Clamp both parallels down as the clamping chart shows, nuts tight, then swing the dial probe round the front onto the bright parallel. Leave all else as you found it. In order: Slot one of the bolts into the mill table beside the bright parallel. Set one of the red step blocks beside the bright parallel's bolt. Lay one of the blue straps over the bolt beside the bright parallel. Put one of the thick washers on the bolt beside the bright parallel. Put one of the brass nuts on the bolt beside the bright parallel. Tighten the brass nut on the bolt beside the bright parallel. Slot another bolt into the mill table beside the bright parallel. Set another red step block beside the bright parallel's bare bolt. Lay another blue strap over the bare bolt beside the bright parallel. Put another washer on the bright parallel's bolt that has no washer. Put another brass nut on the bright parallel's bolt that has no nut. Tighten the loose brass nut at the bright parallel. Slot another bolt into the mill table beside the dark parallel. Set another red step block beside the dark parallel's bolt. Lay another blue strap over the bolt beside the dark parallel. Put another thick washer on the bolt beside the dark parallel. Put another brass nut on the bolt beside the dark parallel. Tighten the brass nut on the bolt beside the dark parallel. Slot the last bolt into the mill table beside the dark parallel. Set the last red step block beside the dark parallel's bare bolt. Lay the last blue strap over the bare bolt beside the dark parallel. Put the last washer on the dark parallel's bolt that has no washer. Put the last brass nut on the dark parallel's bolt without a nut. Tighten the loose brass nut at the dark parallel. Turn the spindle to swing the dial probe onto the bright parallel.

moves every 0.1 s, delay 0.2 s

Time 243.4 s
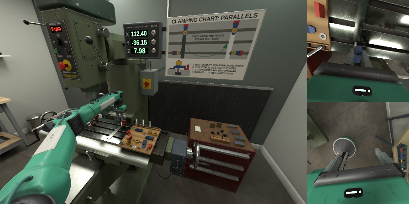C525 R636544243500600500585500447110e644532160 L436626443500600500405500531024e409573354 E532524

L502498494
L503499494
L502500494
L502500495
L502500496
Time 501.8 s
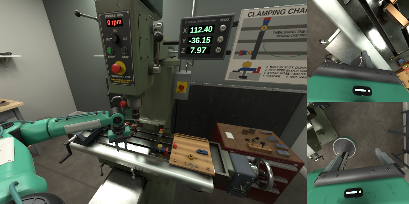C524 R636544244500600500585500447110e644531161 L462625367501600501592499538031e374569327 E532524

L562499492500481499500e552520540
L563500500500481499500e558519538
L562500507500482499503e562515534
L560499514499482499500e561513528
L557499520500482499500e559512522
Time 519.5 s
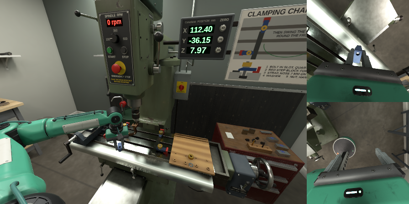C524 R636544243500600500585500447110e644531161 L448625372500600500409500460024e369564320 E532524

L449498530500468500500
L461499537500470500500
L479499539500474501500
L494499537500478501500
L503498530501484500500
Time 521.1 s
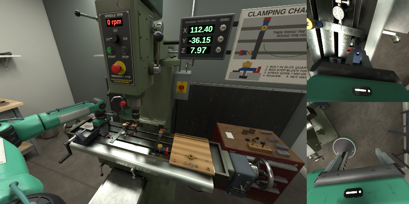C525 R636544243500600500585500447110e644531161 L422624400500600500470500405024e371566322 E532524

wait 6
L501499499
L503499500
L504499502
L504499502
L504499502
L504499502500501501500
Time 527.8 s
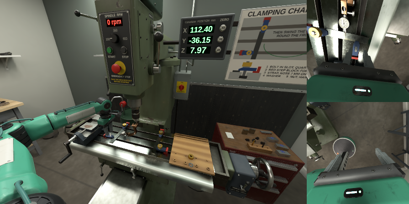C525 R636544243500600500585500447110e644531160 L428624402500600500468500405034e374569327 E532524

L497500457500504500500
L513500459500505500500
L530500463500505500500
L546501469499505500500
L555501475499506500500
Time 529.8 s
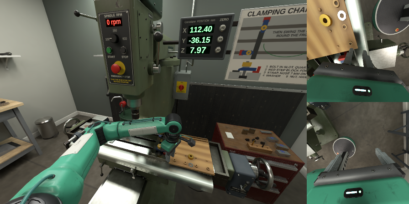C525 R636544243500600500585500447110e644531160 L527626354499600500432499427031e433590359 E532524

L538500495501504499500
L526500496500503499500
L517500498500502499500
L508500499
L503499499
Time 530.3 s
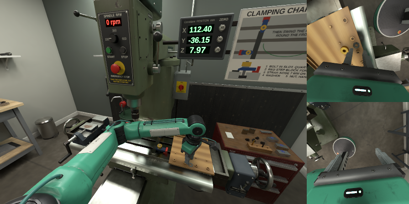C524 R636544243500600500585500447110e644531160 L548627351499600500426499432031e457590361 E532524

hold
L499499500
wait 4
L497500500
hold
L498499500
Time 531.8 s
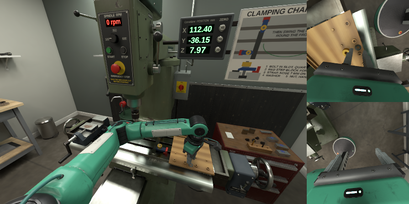C524 R636544243500600500585500447110e644531160 L550628351500600500426500432031e459591361 E532524

L499508499
L498503499
hold
hold
L499500500500499500469
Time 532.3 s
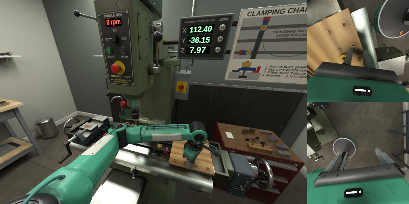C524 R636544243500600500585500447110e644531160 L550635351500600500426500432031e459594360 E532524

hold
hold
hold
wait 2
L499488500500500499500
L497477500
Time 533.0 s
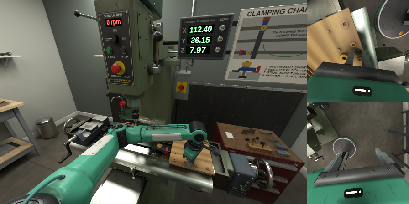C524 R636544243500600500585500447110e644531161 L550635351500600500427500432023e459594360 E532524

L488478501
L476485502
L461492504e464495502
L448497506e450495500
L439499507
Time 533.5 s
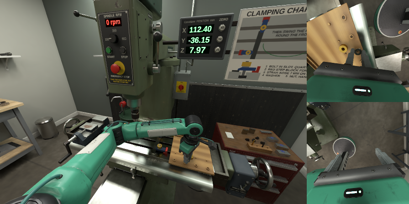C524 R636544243500600500585500447110e643531161 L543626352501600500427501432023e454591361 E532524

L435499508499501500500
L433499509
L433499509
L433500510
L434499512e437481472
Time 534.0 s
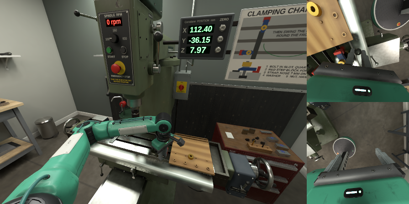C525 R636544243500600500585500447110e644531160 L507626356501600500426501433023e415587355 E532524

L435499514e440478468
L435500516e446477465
L435500517
L436499518
L437499519
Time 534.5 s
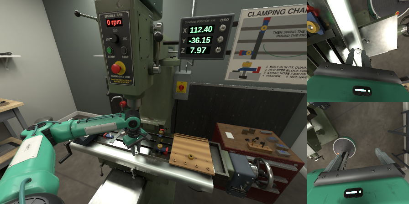C524 R636544243500600500585500447110e644531161 L475626364501600500426500433023e388578341 E532524

L437499520
L437499520
L438499520
L442499526
L449499534500501501500
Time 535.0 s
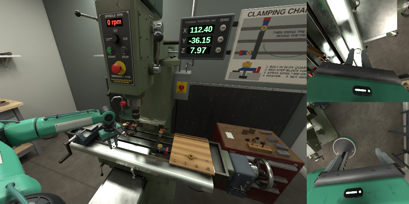C524 R636544244500600500585500447110e644531161 L441626375501600499426500433023e369564320 E532524

L465500543
L482500548
L497499546
L506499539
L509498529
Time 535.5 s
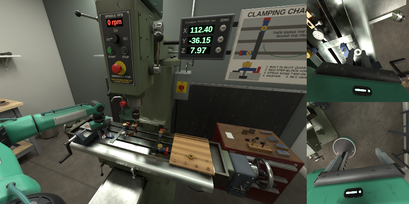C524 R636544244500600500585500447110e645531161 L421626396501600499426500433023e368563319 E532524

L508498520
L505498509
hold
L501499499
hold
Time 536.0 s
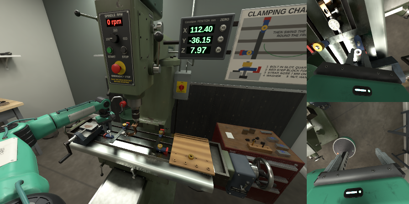C525 R636544243500600500585500447110e644531160 L424626408500600499426500433023e376571329 E532524

hold
hold
L501498499
L502498498
hold
hold
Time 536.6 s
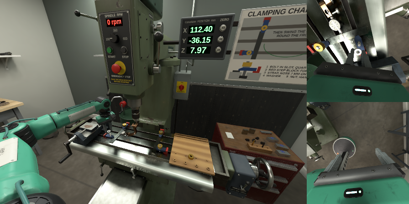C525 R636544243500600500585500447110e644531161 L424626408500600500426500433023e376571329 E532524

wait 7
L501499497
L503499496
L503499495
L503499495
L503499495
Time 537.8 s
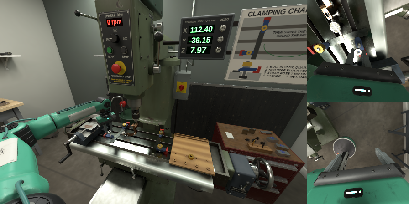C525 R636544243500600500585500447110e644531161 L426626407500600500426500433023e376571329 E532524

L503499496
L502499496
L502499495
L503499495
hold
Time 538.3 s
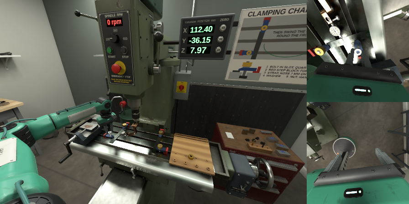C525 R636544243500600500585500447110e644531160 L427626405500600500426500433023e375570328 E532524

L501500498
L500501499
L499501499
L498501500
hold
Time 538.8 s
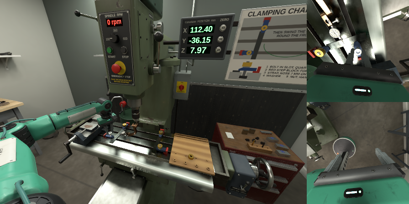C525 R636544243500600500585500447110e644531161 L428627405500600500426500433023e375570328 E532524

L499501499
L500502499
L500503499
L501504498
L501504498501500500500
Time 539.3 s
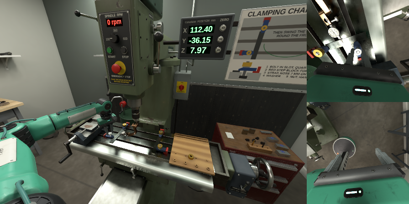C524 R636544243500600500585500447110e644531161 L427628405500600500426500433023e375570328 E532524

L500504499
L500504499
L500505499
L500505499
L500505499
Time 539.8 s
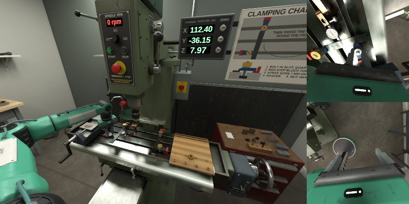C524 R636544243500600500585500447110e644531161 L428631405500600500426500433023e375571328 E532524

L500504499
L500499499
hold
hold
hold
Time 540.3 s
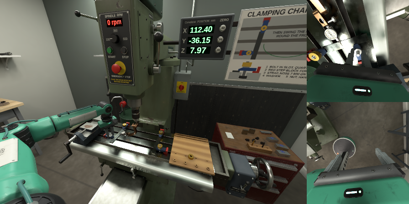C524 R636544243500600500585500447110e644531161 L428632405500600500426500433023e375571328 E532524

hold
hold
L499499498
L499498498
hold
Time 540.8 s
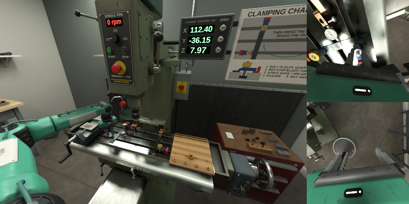C524 R636544243500600500585500447110e644531161 L428632405500600500426500433023e375571328 E532524

L500498499
hold
hold
L500499499500500500510
hold
hold
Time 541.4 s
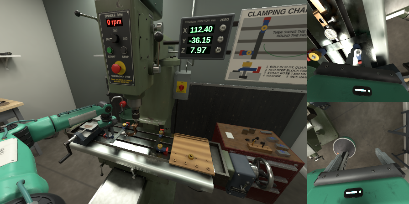C525 R636544243500600500585500447110e644531161 L428632405500600500426500433032e375571328 E532524

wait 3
L500488499
L499478497
L497478491
L495484483
L491491470
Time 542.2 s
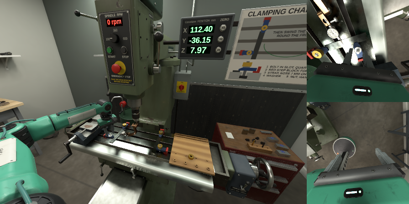C525 R636544243500600500585500447110e644531160 L427628404500600500426500433033e375570327 E532524

L489497461
L496499458
L508500459500500500503
L526500463
L542501467
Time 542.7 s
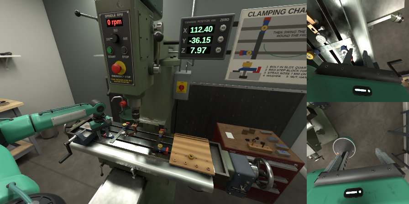C524 R636544243500600500585500447110e645531161 L424624389500600501426500433033e366561316 E532524

L553501473
L558501477
L559500479
L560500479
L560500480e537530539
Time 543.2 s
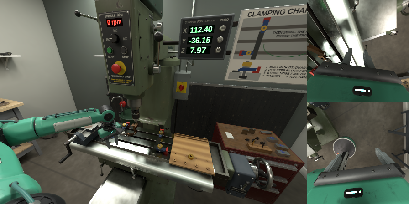C524 R636544244500600500585500447110e644531161 L450624371500600500426500433036e372568325 E532524

L561500481e544528540
L561500484e549526539
L561501487499499499503e554527536
L561501490e559524533
L562501492500500500500
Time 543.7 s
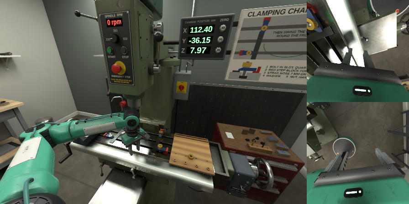C524 R636544243500600500585500447110e644531161 L480625362499600500426500433036e390581342 E532524

L562501495
L562501497e563510521
L561500501e562503517
L561500503e561497514
L559501503e558496510
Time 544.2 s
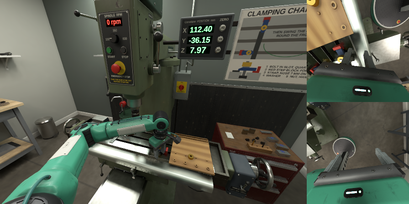C525 R636544243500600500585500447110e644531160 L513626359499600499426499433039e423591357 E532524

L554500503e554498505
L546500503e546500501
L536500503e536500499
L526500502e526499499
L517500501
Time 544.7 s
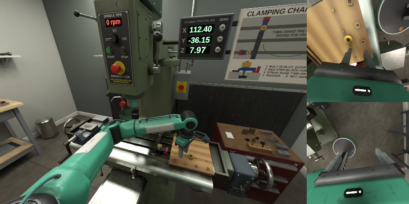C525 R636544243500600500585500447110e644531160 L544626361499600499426499433039e454589361 E532524

L508500501
L502500501
L500499500
hold
hold
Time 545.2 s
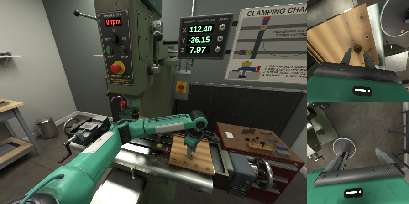C525 R636543243500600500585500447110e644531160 L553627362499600500426499433039e462589361 E532524

hold
hold
hold
L496499500
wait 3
L498508500500499499500
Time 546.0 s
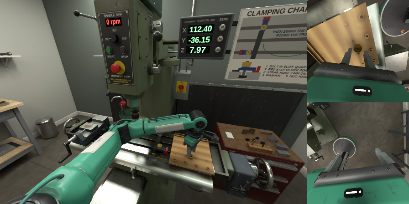C525 R636544243500600500585500447110e644531160 L553626362500600500426500433039e462589361 E532524

L498515500
L498516500500499500500
L499512500
L499507500
L499502500
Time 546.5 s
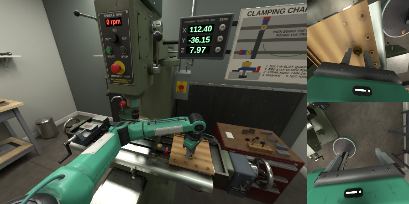C525 R636543243500600500585500447110e644531160 L553632362500600500427500432039e461591360 E532524

hold
L498500499500500500461
hold
hold
L499499500
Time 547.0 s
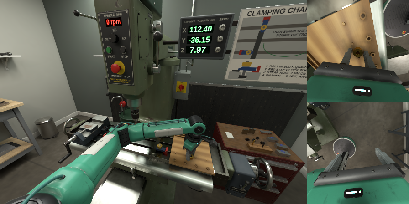C524 R636544243500600500585500447110e644531160 L553634362500600500427500432037e461592360 E532524

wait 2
L498488500
L497477500
L489477499501499499500
L477485497500498499500
L462492497500495500500e466497502
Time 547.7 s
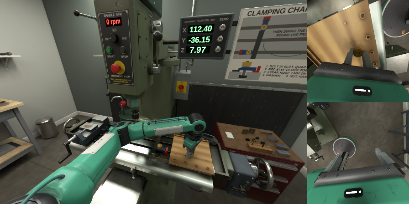C525 R636544243500600500585500447110e644531160 L553629362500600500427500432029e461590360 E532524

L450497497500491500500e455498500
L441499496499489500500e445499497
L436499496499488500500
L434499496500487500500
L433500497500487501500
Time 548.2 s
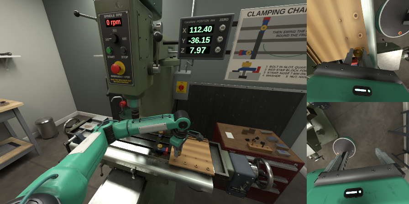C525 R636544243500600500585500447110e644531160 L531625360501600501436501424029e440589361 E532524

L433500500499487501500
L434499503499487500500
L434499506500487500500
L434499508500487500500
L435499512499487500500
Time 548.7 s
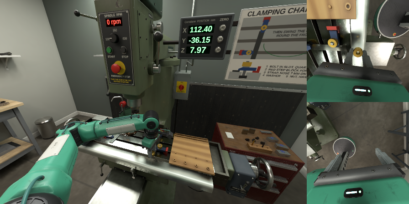C525 R636544243500600500585500447110e644531160 L496625360501600501456501410029e405585350 E532524

L437499515499487500500
L437499518500488501500
L438499519500488501500
L438499519500487500500
L438499520500487500500
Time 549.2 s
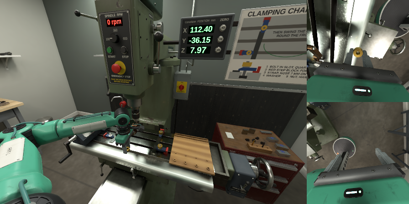C524 R636543243500600500585500447110e644531161 L462625367501600500479500402029e377572330 E532524

L439498522500487500500
L443498527501488500500
L455499535501489500500
L470499541500489501500
L486499541500490501500
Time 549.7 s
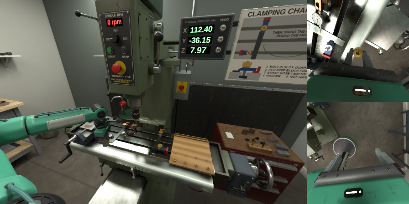C524 R636543244500600500585500447110e645531161 L426625382501600500505500400029e365558314 E532524

L498499538500492500500
L505499529501494500500
L506498520501496501500
L505498509
hold
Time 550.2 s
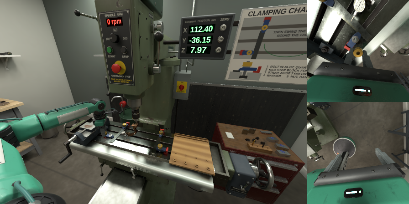C525 R636543244500600500585500447110e644531160 L421625400501600500520500402029e370566322 E532524

hold
L500499499
hold
hold
hold
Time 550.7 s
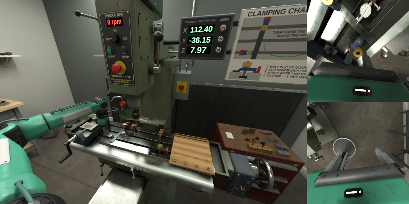C524 R636543243500600500585500447110e644531161 L422625403500600500521500402029e372568325 E532524

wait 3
L502498499
L504498499
L505499500
L505499500
L505499500
L505499500
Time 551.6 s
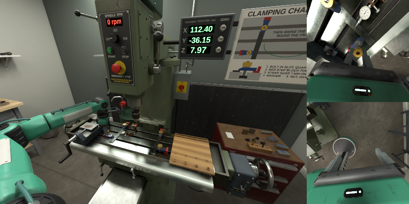C524 R636543243500600500585500447110e644531161 L424625404500600500521500402029e373569326 E532524

L505499500
L504499500e503500505
L504499499e503499504
L505499499
L503500499
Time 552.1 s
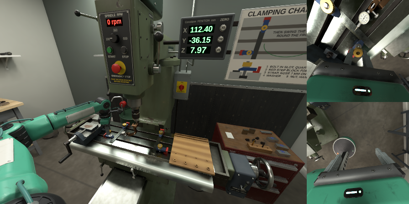C525 R636544243500600500585500447110e644531160 L426625404500600500521500402029e374569327 E532524

L500500499
L499501499
L499501498
L499500498
L499500498
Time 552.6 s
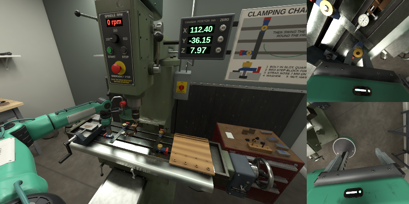C525 R636544243500600500585500447110e644531160 L427626404500600500521500402029e375570328 E532524

L499501499
L500502499
L500503499
L500504499
L501504499
